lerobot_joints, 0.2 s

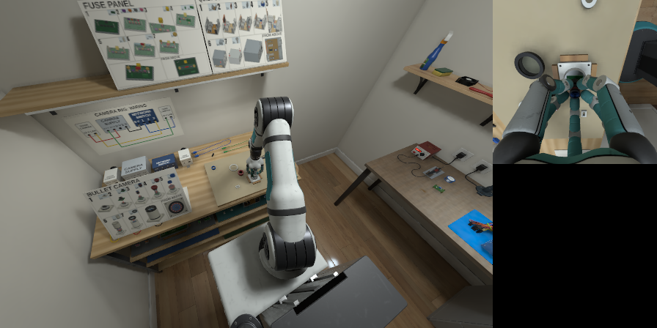R joints 20 51 100 0 29 -141, 558 -183 86, 0 0 -100, -51 86 0, 20, tips 0 -18 147, 18 -5 146, 11 15 147, -11 14 147, -18 -6 147. Torso joints 861. Base. Camera 11 151 952, 56 -28 -78, -45 -89 0
{"j1.pos": 20.2, "j2.pos": 50.6, "j3.pos": 100.2, "j4.pos": 0.0, "j5.pos": 29.3, "j6.pos": -140.6, "grip.pos": 13, "thumb_x.pos": 0.0, "thumb_y.pos": -18.3, "thumb_z.pos": 146.5, "index_x.pos": 17.9, "index_y.pos": -5.4, "index_z.pos": 146.5, "middle_x.pos": 10.9, "middle_y.pos": 14.8, "middle_z.pos": 146.7, "ring_x.pos": -10.6, "ring_y.pos": 14.5, "ring_z.pos": 146.8, "little_x.pos": -17.8, "little_y.pos": -5.6, "little_z.pos": 146.7, "t1.pos": 861.2, "forward.pos": 0.0, "left.pos": 0.0, "turn_left.pos": 0.0}

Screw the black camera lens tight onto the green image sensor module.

{"j1.pos": 20.2, "j2.pos": 50.6, "j3.pos": 100.2, "j4.pos": 0.0, "j5.pos": 29.3, "j6.pos": -140.6, "grip.pos": 1, "thumb_x.pos": 0.0, "thumb_y.pos": -13.3, "thumb_z.pos": 146.5, "index_x.pos": 12.9, "index_y.pos": -4.4, "index_z.pos": 146.4, "middle_x.pos": 7.9, "middle_y.pos": 10.8, "middle_z.pos": 146.7, "ring_x.pos": -7.6, "ring_y.pos": 10.5, "ring_z.pos": 146.8, "little_x.pos": -12.8, "little_y.pos": -4.6, "little_z.pos": 146.7, "t1.pos": 861.2, "forward.pos": -0.1, "left.pos": 0.0, "turn_left.pos": 0.0}
